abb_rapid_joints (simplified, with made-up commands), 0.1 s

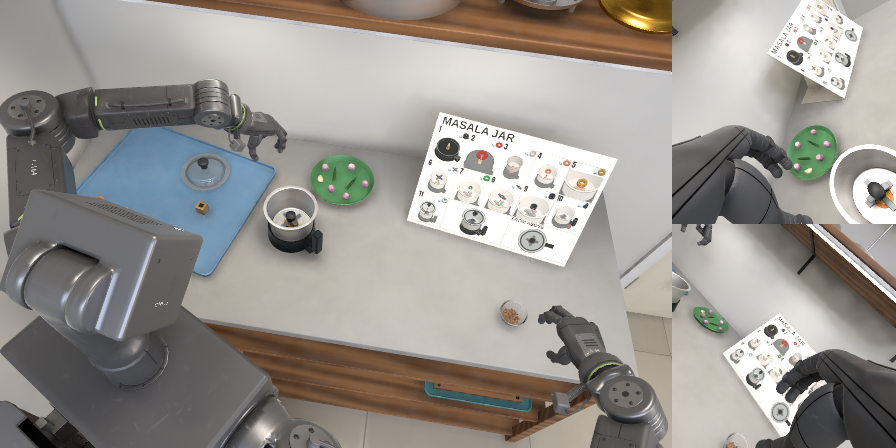R joints 51 87 -55 91 133 -44 -57, 515 -417 286, 26 22 -94, 72 60 34, 45, tips 12 11 105, 20 68 105, 5 68 105, -8 34 56, -18 33 51. L joints 91 65 -92 109 72 -55 30, 544 254 272, 0 0 -100, -94 33 1, 44, tips 13 -11 105, 20 -68 105, 5 -68 105, -8 -34 55, -18 -33 50. Torso joints 797. Base. Camera 32 -262 1082, 47 29 -83, 59 -81 5
T_ROB_R: MoveAbsJ [51.0,86.7,-55.5,91.3,133.1,-44.2,-57.4], v10, fine, tool0;
T_ROB_R: g_MoveTo 44.7;
T_ROB_R: Set_thumb [12.3,10.7,104.6];
T_ROB_R: Set_index [19.5,68.1,105.1];
T_ROB_R: Set_middle [5.1,67.9,105.5];
T_ROB_R: Set_ring [-8.3,33.5,55.7];
T_ROB_R: Set_little [-17.8,32.8,50.6];
T_ROB_L: MoveAbsJ [90.9,65.4,-92.3,109.0,72.4,-55.4,29.7], v10, fine, tool0;
T_ROB_L: g_MoveTo 44.5;
T_ROB_L: Set_thumb [12.7,-10.8,104.9];
T_ROB_L: Set_index [20.3,-67.6,105.4];
T_ROB_L: Set_middle [5.4,-68.1,105.0];
T_ROB_L: Set_ring [-8.0,-34.2,55.3];
T_ROB_L: Set_little [-17.9,-32.8,50.1];
Set_torso [796.8];
Set_base [0.0,0.0,0.0];

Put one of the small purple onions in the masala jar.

T_ROB_R: MoveAbsJ [50.9,86.6,-55.5,91.2,133.1,-44.2,-57.5], v150, fine, tool0;
T_ROB_R: g_MoveTo 45.1;
T_ROB_R: Set_thumb [12.2,10.6,104.6];
T_ROB_R: Set_index [19.6,67.5,105.6];
T_ROB_R: Set_middle [5.1,68.1,105.5];
T_ROB_R: Set_ring [-9.1,33.6,55.7];
T_ROB_R: Set_little [-17.5,32.0,50.2];
T_ROB_L: MoveAbsJ [90.9,65.3,-92.3,109.0,72.4,-55.4,29.8], v150, fine, tool0;
T_ROB_L: g_MoveTo 44.7;
T_ROB_L: Set_thumb [12.6,-10.8,104.9];
T_ROB_L: Set_index [20.2,-67.4,105.3];
T_ROB_L: Set_ring [-8.0,-34.1,54.6];
T_ROB_L: Set_little [-17.3,-32.7,49.6];
Set_base [-0.8,-11.9,3.3];
